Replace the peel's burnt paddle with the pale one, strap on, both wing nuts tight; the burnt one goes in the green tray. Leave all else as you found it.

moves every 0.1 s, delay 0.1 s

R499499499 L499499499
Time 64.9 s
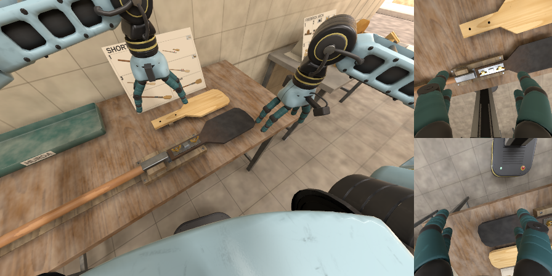C556 R557584325500600499404500472112t519434631i519566631m481566631r481434631e617545280 L465569331500600500596500527112t519566631i519434631m481434631r481566631e412526277 E484556

E510498
E536493
L499500498 E568486
E595480
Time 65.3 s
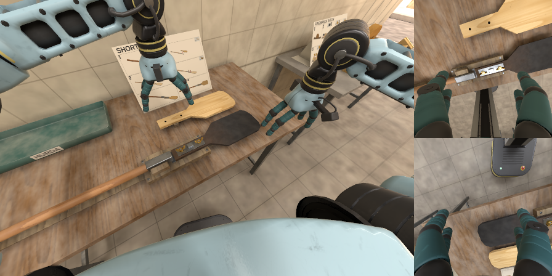C556 R564584320500600499403500477112t519434631i519566631m481566631r481434631e622545274 L472569331500600500597500523112t519566631i519434631m481434631r481566631e417526279 E492554

L499500498 E604478
E593480
E563487
hold
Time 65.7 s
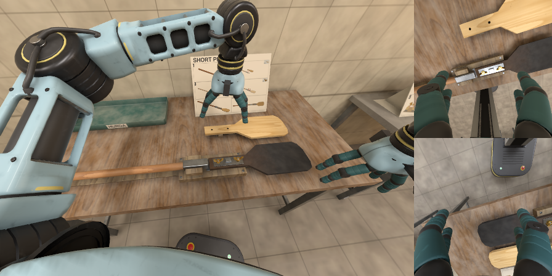C550 R598584290500600499402500518112t519434631i519566631m481566631r481434631e632545224 L518569337500600500598500482112t519566631i519434631m481434631r481566631e446526312 E515549

hold
hold
hold
hold
hold
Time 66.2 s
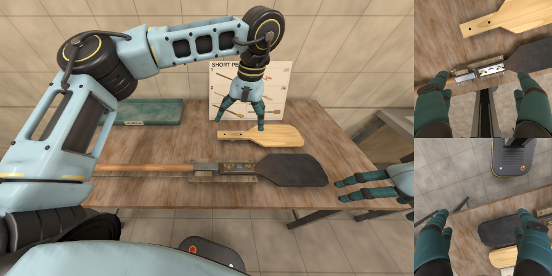C549 R599585275500600499404500529112t519434631i519566631m481566631r481434631e626547205 L525571330500600500596500471112t519566631i519434631m481434631r481566631e451527314 E517549

hold
Rt500496498i500504498m500504498r500496498
Rt500487494i500513494m500513494r500487494
Rt500479487i500522487m500522487r500478487
Rt500477484i500524484m500524484r500476484
Rt500484488i500518487m500518487r500482487
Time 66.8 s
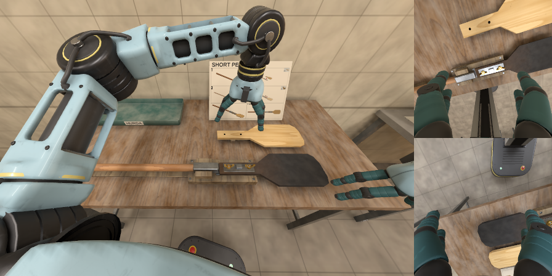C549 R599585275500600499404500529112t519414620i519585621m481585621r481415621e626547205 L525571330500600500596500471112t519566631i519434631m481434631r481566631e451527314 E517549

hold
hold
Rt500499499
R499500499500499500500t500504503i500496503m500496503r500504503 L499500499t500497500i500504500m500504500r500496500
R498503507500485500500t500505504i500494504m500494504r500506504 L498506490500508500500t500488500i500512500m500512500r500488500
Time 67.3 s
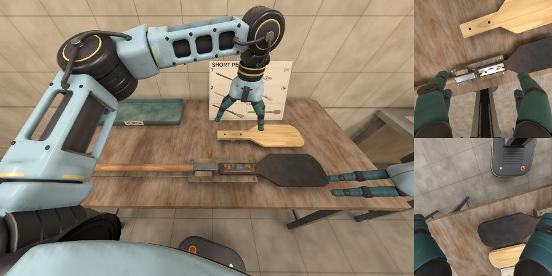C549 R599585275500600499404500529112t519407614i519594614m481594614r481406614e626547205 L525571330500600500596500471112t519565631i519435631m481435631r481565631e451527314 E517549

R497507517500467500500 L497514478500519500500t500488500i500512500m500512500r500488500
R497510525500452500500t500503502i500497502m500497502r500503502 L496521469500527500500t500489500i500511500m500511500r500489500
R496511529501444499500t500503502i500497502m500497502r500503502 L496525465500532499500t500489500i500511500m500511500r500489500
R496512530501441499500t500501501i500499501m500499501r500501501 L496526463500533500500t500489500i500511500m500511500r500489500
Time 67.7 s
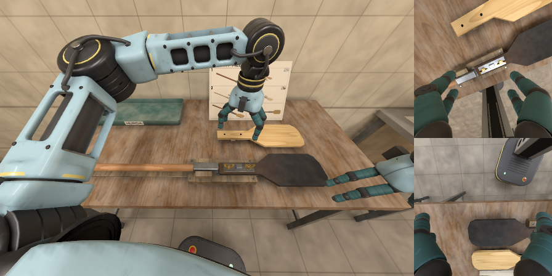C549 R599588282500600499401499486112t519412618i519588618m481588618r481412618e626543211 L525577322500600501586500449085t519550631i519449631m481449631r481551631e449530315 E517549

R496512531501440500500e498485529 L496526462499534500500t500489500i500511500m500511500r500489500
R497512531501440500500 L495525462499533500500t500489500i500511500m500511500r500489500
R497512531501440500500 L496526462499533500500t500489500i500511500m500511500r500489500
R497512531501440500500 L496526462499533500500t500488500i500511500m500511500r500489500
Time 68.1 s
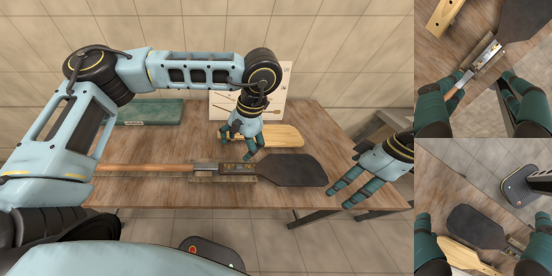C549 R598593293500600499438499422112t519412618i519588618m481588618r481412618e625539221 L524586309500600500557501418055t519534631i519463632m481463632r481537632e447533316 E517549

R497512531501440499500 L496526462499534500500t500488500i500512500m500512500r500488500
R497512531502440499500e494494529 L496526462499534499500t500487500i500512500m500512500r500488500
R496512530502441500500 L495525463500533499500t500488500i500513500m500513500r500487500
R497509523501455500500 L496519472500525499500t500494499i500512499m500512499r500488499
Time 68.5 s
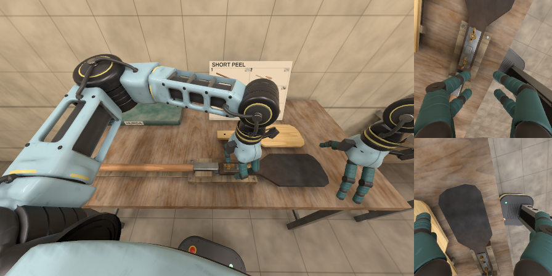C549 R597596302500600499491499400112t519412618i519588618m481588618r481412618e623537230 L523594298500600500527500404029t519521632i519475632m481475632r481525632e449538317 E517549

R497505513501473500500 L497511483t500496499i500506499m500506499r500494499
L498504492499506500500
R499500501 Lt500494499i500507498m500507498r500493498
R499499500 Lt500499500i500502500m500502500r500498500
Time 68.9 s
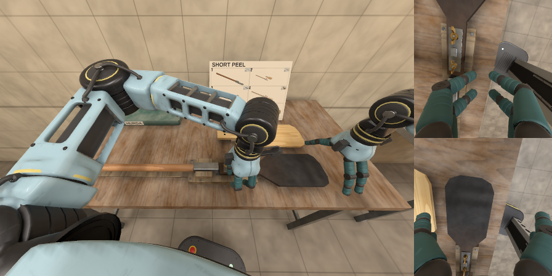C549 R597598305500600500515500401112t519412618i519588618m481588618r481412618e623537233 L523597294500600500515500401017t519516630i519483631m481483631r481517630e450539317 E517549

Lt500495498i500510497m500510497r500490497
L499500500t500502501i500499501m500499501r500501501
hold
hold
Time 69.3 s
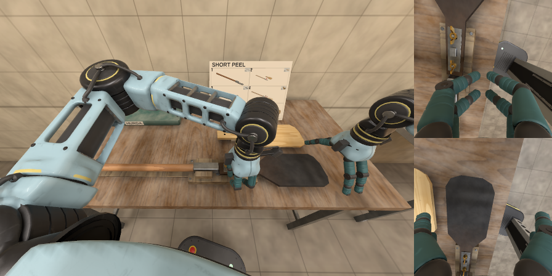C549 R597598305500600500515500401112t519412618i519588618m481588618r481412618e622537233 L523597294500600500515500401013t519515631i519486630m481486630r481514630e449539317 E517549

R498499499 L498500499
R498498498
hold
R498499499
hold
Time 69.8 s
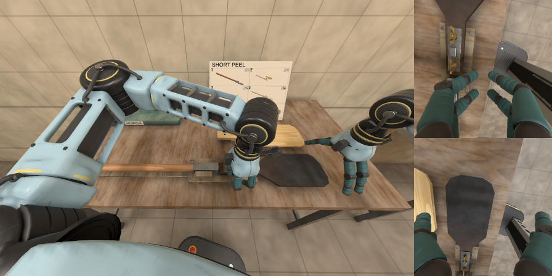C549 R596598305500600500515500401112t519412618i519588618m481588618r481412618e623537233 L522597294500600500515500401016t519516631i519484631m481484631r481516631e449539317 E517549

hold
B501502498
B507511491
L498499500 B516524480
B524536470
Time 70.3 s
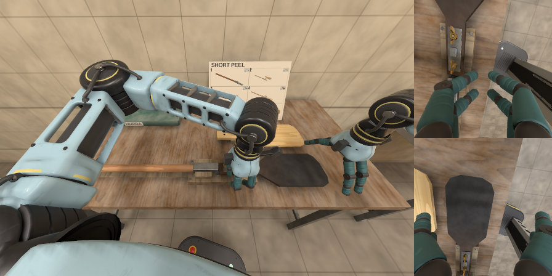C549 R596598306500600500513500401112t519412618i519588618m481588618r481412618e619537235 L522597296500600500513500401016t519516631i519484631m481484631r481516631e448539323 E517549

B528542465
B528542465
B524536469
B517525478
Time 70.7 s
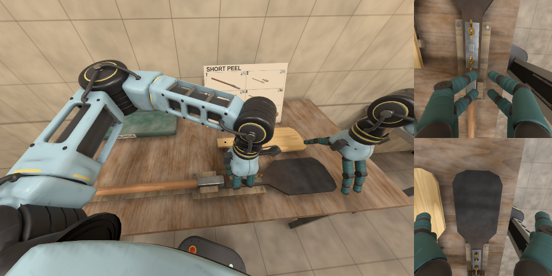C549 R591596310500600500512500401112t519412618i519588618m481588618r481412618e615535237 L517595302501600499512499401016t519516631i519484631m481484631r481516631e445537328 E517549

B508511490
hold
hold
hold
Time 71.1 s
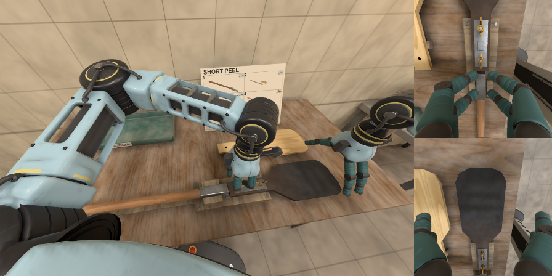C549 R599597304500600500514500401112t519412618i519588618m481588618r481412618e624537232 L525596294500600500514500401016t519516631i519484631m481484631r481516631e451538318 E517549

hold
hold
hold
hold
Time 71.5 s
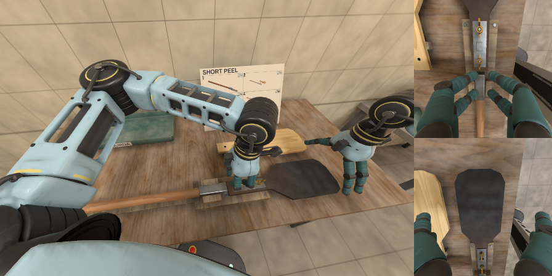C549 R595602310500600500515500401112t519412618i519588618m481588618r481412618e621541238 L521601299500600500515500401016t519516631i519484631m481484631r481516631e448543322 E517549

hold
hold
hold
R499520502 L505517504
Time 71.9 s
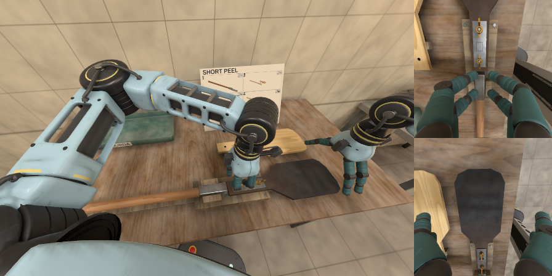C549 R595602310500600500515500401112t519412618i519588618m481588618r481412618e621541238 L521601299500600500515500401016t519516631i519484631m481484631r481516631e448543322 E517549

R500540503 L512534507500501500500
R500556504 L515544508
R501559504 L513543507t500495500i500505500m500505500r500495500
R500554503 L508537504
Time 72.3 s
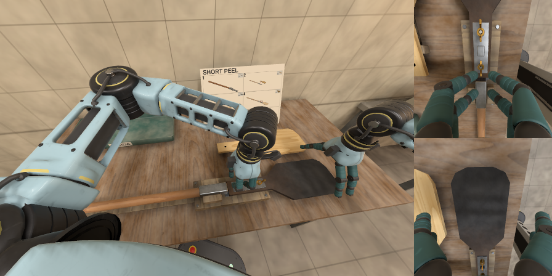C549 R596614311500600499515499401112t519412618i519588618m481588618r481412618e622546241 L525611301500600499514499401016t519516631i519484631m481484631r481516631e453549322 E517549

R499546501t500504502i500495503m500495503r500505503 L503530501t500495500i500505500m500505500r500495500
R498530500t500510506i500489507m500489507r500511507 L499520499t500495500i500505500m500505500r500495500
Rt500510506i500489507m500489507r500511507 L499510499t500495500i500505500m500505500r500495500
Rt500499499i500499500m500499500r500501500 Lt500495500i500505500m500505500r500495500
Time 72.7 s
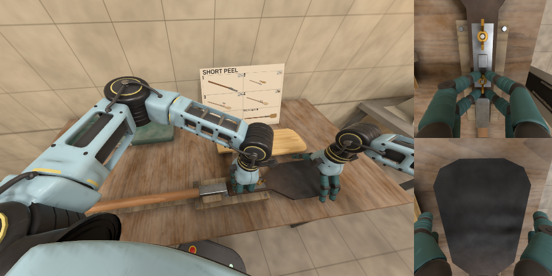C549 R596628312500600499515499401112t519418622i519581622m481581622r481418622e621549243 L526620302500600500514500401003t519509631i519490631m481490631r481510631e454553322 E517549

Rt500514506i500480508m500480508r500520508 Lt500499500i500499500m500500499r500497500
Rt500510505i500487506m500487506r500513506 Lt500491495i500515493m500514493r500486493
R499499499t500512506i500483508m500483508r500518508 Lt500482489i500528482m500528483r500474483
Rt500516507i500475509m500475509r500525509 Lt500476484i500537472m500536473r500466474
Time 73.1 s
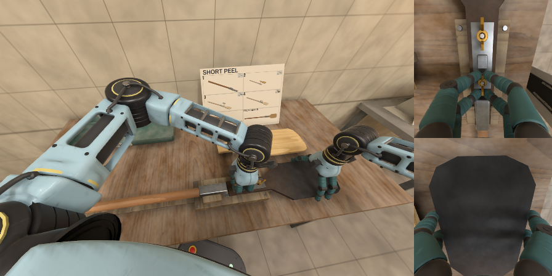C549 R596629312500600500515500401112t519422624i519577624m481578624r481422624e621550244 L526620302500600500514500401000t519506631i519491631m481492631r481507631e454553322 E517549

Ri500474509m500474509r500526509 Lt500477485i500536473m500535474
Rt500515506i500476509m500475509r500524509 Li500535474
Rt500514506i500478508m500478508r500523508 Lt500478486
hold
Rr500522508
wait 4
L499499500500476500500
L499499500500451500500
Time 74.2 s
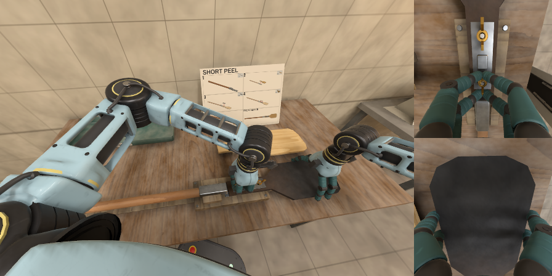C549 R596628312500600500515500401112t519423624i519577625m481577624r481423624e621549243 L527620302500600500526500403000t519506630i519492631m481493630r481506630e454553322 E517549

L499499500500431500500
L500499499500423500500
L500499499500421500500e500497500
L500499499500420500500
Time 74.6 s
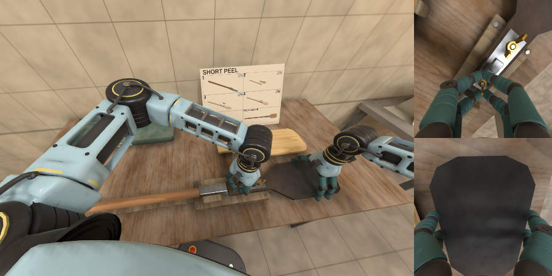C549 R596628312500600500515500401112t519423624i519577625m481577624r481423624e621549243 L527620302500600500583500445000t519505630i519492631m481492630r481506630e454553322 E517549

L500498499500420500500
L500498499500419500500
L500499499500419500500
Rt500513506m500477509r500523509 L500499499500419500500
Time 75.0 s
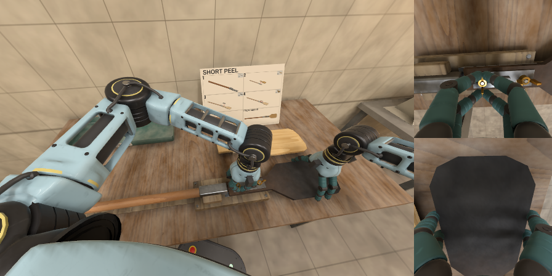C549 R596628312500600500515500401112t519423624i519577625m481577624r481423624e621549243 L527620302500600500595500530000t519505630i519492631m481492630r481506630e454552322 E517549

L500499500500420500500
L500499500500420500500
L500499500500420500500e503496499
Ri500479508m500478508r500522508e499497502 L501499500500423500500t500483491i500528482m500528483r500474483
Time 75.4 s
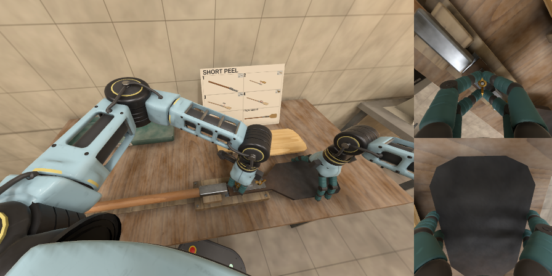C549 R596628312500600500515500401112t519423624i519577625m481577625r481423624e621550243 L526620302500600500536500593000t519505630i519492631m481492630r481506630e454552322 E517549

L501499500500439500500t500494497i500511495m500510495r500490495
Rt500512505i500480508m500480508r500521508 L501497500500459500500t500501500i500499500m500499500r500501500
L501490500500485500500t500503500i500497500m500497500r500503500
L501483500500508500500t500504500i500495500m500496500r500505500
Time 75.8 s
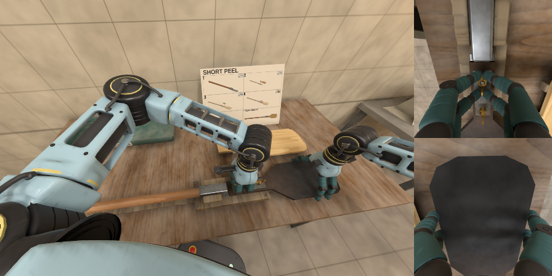C549 R596628312500600500515500401112t519423624i519577625m481577625r481423624e621549244 L527619302500600500484500599003t519509630i519489631m481489631r481508630e454551322 E517549

Ri500479508m500479508 L499484499500535500500t500508500i500493500m500494500r500508500
Rt500513506i500477509m500477509r500523509 L498490498500557500500i500495500m500495500
L498496498500571500500m500497500
Rt500514506i500476509m500476509r500524509 L499498499500578500500
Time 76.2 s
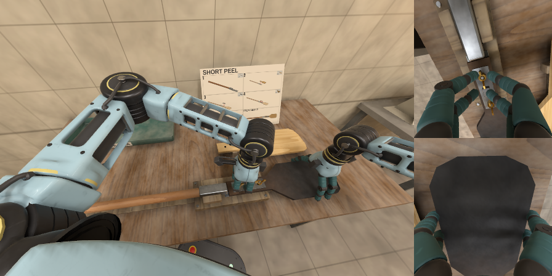C549 R596628312500600500515500401112t519423624i519576625m481577625r481423624e621549244 L526616302500600500543500590016t519516631i519484631m481484631r481515631e453550322 E517549

L499499499500580500500
Rt500513506i500478508m500478508r500523509 L499499499500580499500
L499500499500580499500
L499500499501580499500
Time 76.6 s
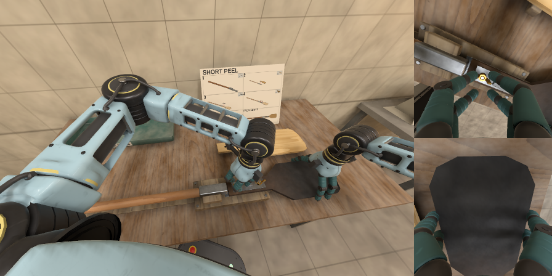C549 R596628312500600500515500401112t519423624i519576625m481577625r481423624e621549244 L527616302500600499594500534016t519516631i519484631m481484631r481516631e453551322 E517549

L499500500501581500500
Rt500512506i500479508m500479508r500522509 L499499500500581500500
L499499499500581500500
L499500499500580499500
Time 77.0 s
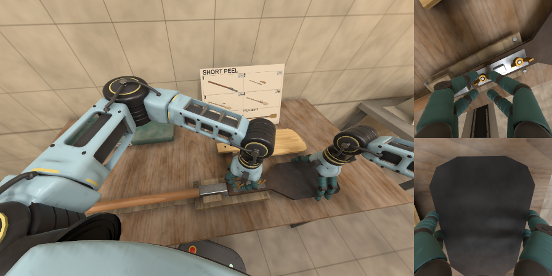C549 R596628312500600500515500401112t519422624i519576625m481577625r481423624e621549244 L527616302500600500585500448016t519516631i519484631m481484631r481516631e453552322 E517549

Rt500511505i500481507m500481507r500520508 L499500499500580499500
Rt500510505i500483507m500483507r500519508 L499501500500576500500t500496500i500505500m500505500r500496500e500500500
Rt500509504i500485506m500484506r500517507 L499509500500552500500
Rm500485506 L499516500500525500500i500505500m500505500
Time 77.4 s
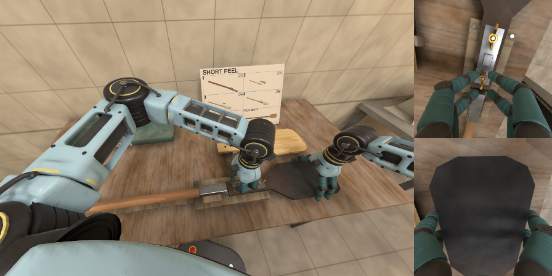C549 R596628312500600500515500401112t519422624i519577625m481577625r481422624e621549244 L527616302500600500521500402011t519513631i519487631m481487631r481513631e453552322 E517549

Ri500486506r500516507 L499515499t500496501i500505500m500505500r500496501
Ri500484507m500484507r500517507 L499509499500496500500i500505500m500505500r500496501
Rt500511505i500481508m500481508r500520508 L499503499500475500500t500496500i500505500m500505500r500496500
Rm500480508r500521508 L499501499500451500500t500494500i500505500m500503500r500495500
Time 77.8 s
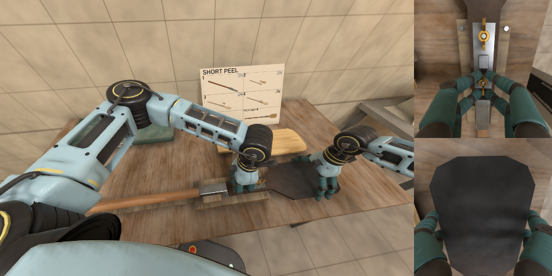C549 R596628312500600500515500401112t519422624i519577625m481577624r481423624e621549244 L527620302500600500521500402002t519510632i519492631m481491632r481509631e454554322 E517549

Ri500480508 L499500499500433500500t500494498i500507497m500508497r500493497
L499500499500424500500t500485492i500521488m500523487r500479488
Ri500481508m500481508 L499501499500421500500t500478485i500532476m500535475r500468477
L499500499500420500500t500476484i500535473m500537472r500466475
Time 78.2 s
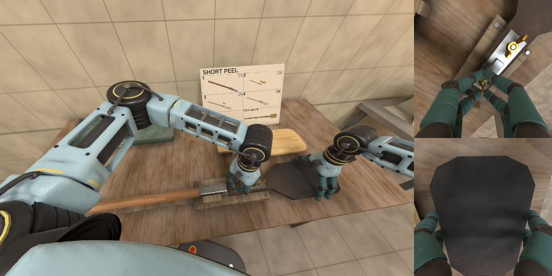C549 R596628312500600500515500401112t519423624i519577625m481577625r481423624e621549244 L527620302500600500584500445000t519507630i519494631m481492631r481506630e454555322 E517549

L499499499501419500500r500467476
L499499499501419500500t499477486e500498500
L500499499501419500500
L500499499500420500500
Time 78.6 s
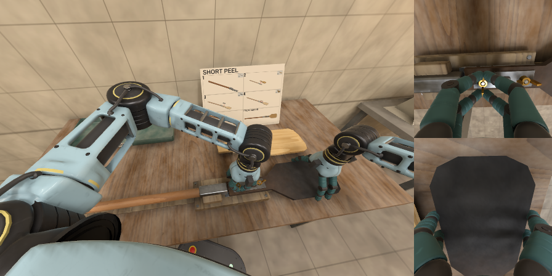C549 R596628312500600500515500401112t519423624i519577625m481577625r481423625e621549243 L526620302500600500595500531000t519507630i519494630m481493631r481506630e453555322 E517549

Ri500482507m500481507r500519507 L500499499500420500500
L500499499500420500500
L501499499501419500500
Ri500481508m500480508r500520508 L501499499501422500500t500483490i500527482m500529481r500474483e501499500
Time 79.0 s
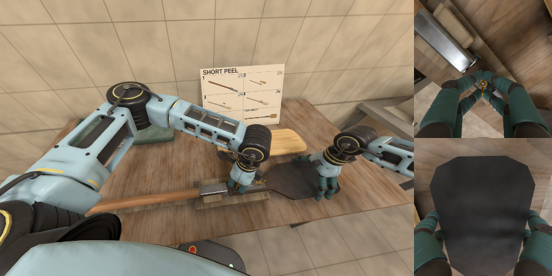C549 R596628312500600500515500401112t519423624i519577625m481577624r481423624e621549244 L526620302500600500525500597000t519507630i519494631m481493631r481506630e453555322 E517549

Rt500512505i500479508m500478508r500522509 L501499499500439500500t500494497i500510495m500511495r500491495
Ri500478508r500523509 L501498500500460500500t500501500i500499500m500499500r500501500
L501490500500486500500t500503500i500497500m500497500r500503500
Rt500513506i500477508m500477509r500524509 L501483500500508500500t500504500i500495500m500495500r500505500
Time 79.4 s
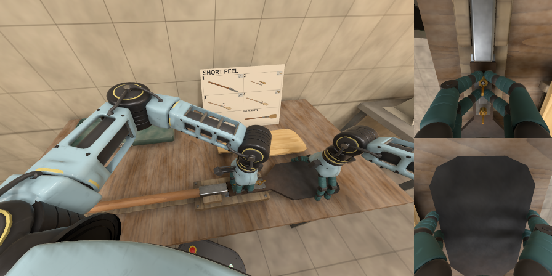C549 R596629312500600500515500401112t519423624i519577625m481577625r481423624e621549244 L527620302500600500483500598002t519510631i519492631m481490632r481508631e453555322 E517549

Rt500514506i500476508m500475509r500526509 L500483500500535500500t500507500i500491500m500493499r500508500
Rr500527509 L499490499500557500500t500505500i500493500
L499495499500571500500m500497500
Ri500475509 L499498500501577500500
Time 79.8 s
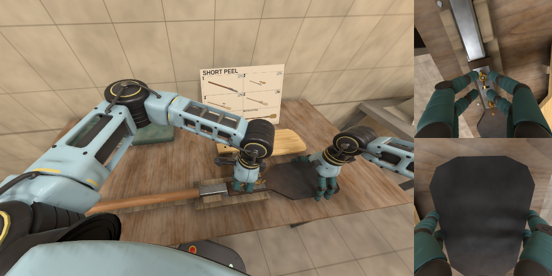C549 R596629312500600500515500401112t519423624i519576625m481576625r481423624e621549244 L527616302500600500532500595016t519516631i519484631m481484631r481515631e453554322 E517549

L499499500501579500500
Rt500515507m500474509 L499500499500580500500
L498500499500581500500
L499500499500581500500
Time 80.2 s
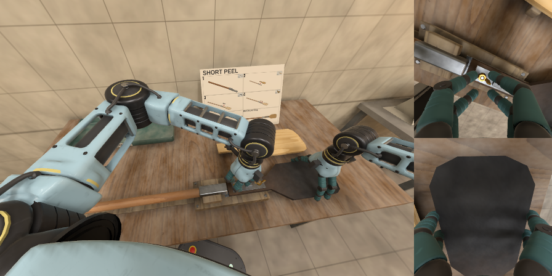C549 R596629312500600500515500401112t519423624i519576625m481576625r481423624e621549244 L527616302500600500594500535016t519516630i519484631m481484631r481516631e453554322 E517549

L499500500500581499500
Rt500513506i500477509m500476509r500525509 L499500500500580499500
Ri500478508m500477508r500524509 L499499500500580499500
Rt500512505i500479508m500478508r500523509 L499499499500580500500
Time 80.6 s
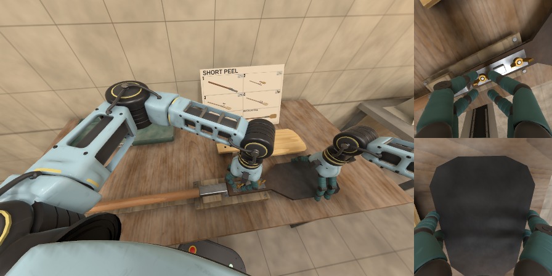C549 R596629312500600500515500401112t519423624i519577625m481577625r481423624e621549244 L527616302500600500586500449016t519516630i519484631m481484631r481516631e453554322 E517549

Ri500480508m500479508r500522509 L499499499500581500500
Rt500511505m500480508r500522508 L499501499500576500500t500496500i500504500m500505500r500496500
Rm500479508 L499509499500553500500
L499516499500526500500i500504500m500505500
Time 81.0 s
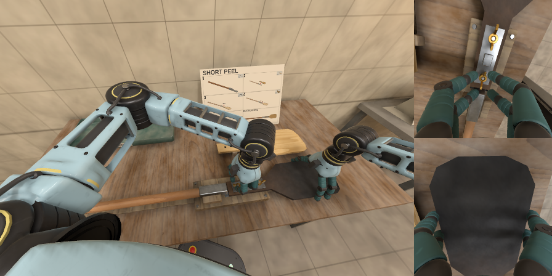C549 R596629312500600500515500401112t519423624i519577625m481577625r481423624e621549244 L527617302500600500521500402011t519513631i519486631m481487631r481514631e453555322 E517549

L499515500t500496500i500505500m500505500r500496500
Rt500512506i500479508m500478509r500523509 L499510500m500505500r500496500
Lt500496500i500505500m500505500r500496500
Lt500501500i500505500m500501500r500496500
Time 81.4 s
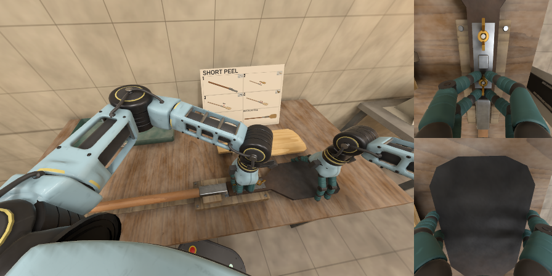C549 R596629312500600500515500401112t519423624i519577625m481577625r481423624e621549244 L527621302500600500514500401003t519510631i519491631m481491632r481510631e454557322 E517549

Rt500511505i500480508m500479508 Li500505500r500496500
Rt500510504i500482507m500481507r500520508 Lt500496498i500506497m500509496r500494497
Rt500509504i500484507m500483507r500518508 Lt500485493i500520488m500523487r500480489
Rt500508504m500484507 Lt500477487i500531477m500534476r500469478
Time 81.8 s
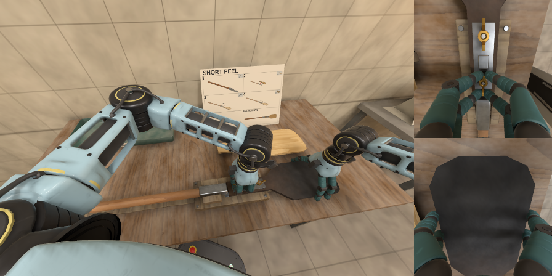C549 R596629312500600500515500401112t519423624i519577625m481577625r481423624e621549244 L527621302500600500514500401000t519509630i519494630m481493631r481508630e454557322 E517549

Rt500510504i500482507m500481507r500521508 Lt500477486i500533475m500536473r500466475
Rt500511505i500481507 L498499499500496499500
Rt500510505i500482507 L498499499500475499500t499478487m500535474r500467476e498498501
Rt500512506i500479508m500478508r500524509 L498498499500451499500
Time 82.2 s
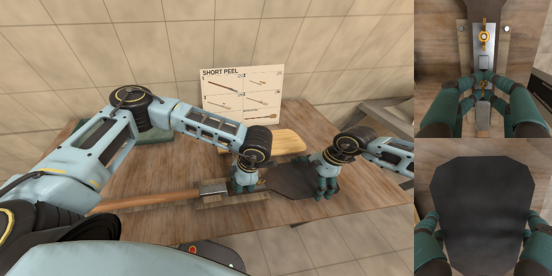C549 R596629312500600500515500401112t519423624i519577625m481577625r481423624e621549244 L527621302500600500521500402000t519508629i519495630m481493631r481507630e453557322 E517549

Rt500514506i500476509m500475509r500526509 L498498499500433500500
Rt500513506m500476509 L498498499500424500500
Ri500478508m500477508r500524509 L498499498500420500500
Rt500512505 L499498498500419500500
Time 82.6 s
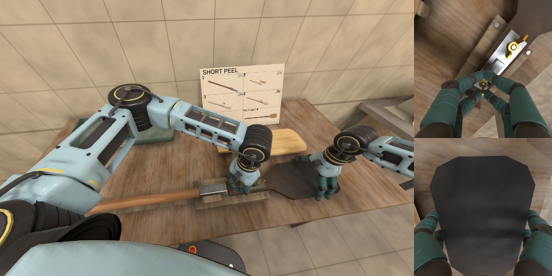C549 R596628312500600500515500401112t519423624i519577625m481577625r481423625e621549243 L526620302500600500583500445000t519508629i519495630m481493631r481507630e453556322 E517549

L499498498500419500500
L499498498500419500500
L500499497501419500500
Rt500513506i500476509m500475509r500526509 L500499498501418500500e501499500
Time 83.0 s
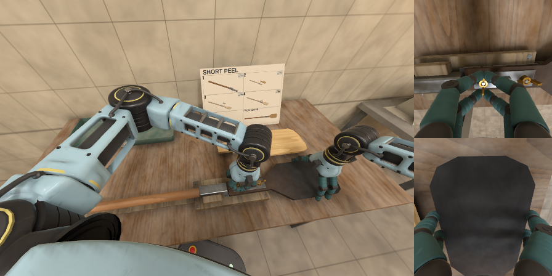C549 R596628312500600500515500401112t519423624i519577625m481577625r481423625e621549243 L526620302500600500595500530000t519508629i519495630m481493631r481507630e453557322 E517549

L501498498501418500500
L501498498500419500500
L501498498500419500500
L501499499500422500500t500483491i500525483m500528481r500474483
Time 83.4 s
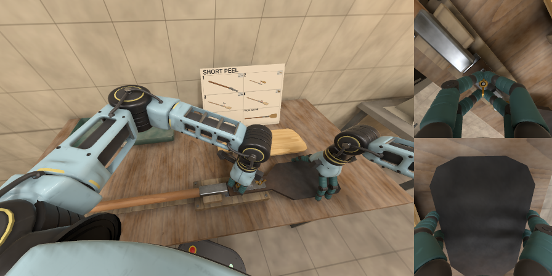C549 R596628312500600500515500401112t519423624i519577625m481577625r481423625e621549243 L526620302500600500536500593000t519508629i519495630m481493631r481507630e453557322 E517549

L501499499501438500500t500494497i500509495m500510495r500491495
Ri500477509m500476509r500525509 L501497499501459500500t500501500i500499500m500499500r500501500
L501490499500485500500t500503500i500497500m500497500r500503500
L501483500500508500500t500504500i500495500m500495500r500505500
